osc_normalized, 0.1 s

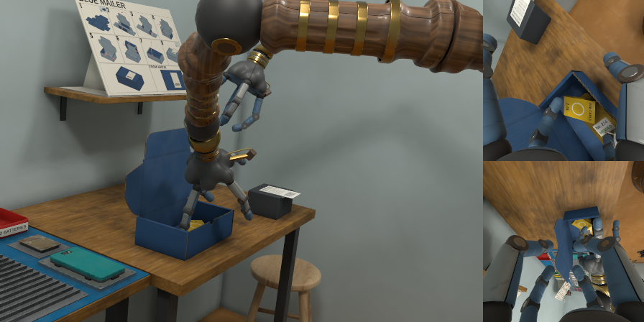R 815 -102 1106, 21 42 -88, -60 77 22, 60, tips 0 -40 179, 39 0 179, 0 40 179, -40 0 179. L 754 5 905, 16 -58 -80, -98 -3 -17, 102, tips 0 107 179, 140 0 161, 0 -15 179, -141 1 160. Base. Camera 54 1140 1309, 47 -85 -21, -86 -50 11

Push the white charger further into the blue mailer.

[0.000, 0.000, 0.000, 0.000, 0.000, 0.000, 0.39, 0.000, 0.000, 0.000, 0.000, 0.000, 0.000, 0.000, 0.000, 0.000, 0.000, 0.000, 0.000, 0.000, 0.029, 0.049, 0.000, 0.000, 0.000, -0.04, 0.000, 0.000, 0.000, 0.000, 0.000, 0.000, 0.000, 0.000, 0.000, 0.007, 0.005, 0.003, 0.000, 0.000, 0.000]
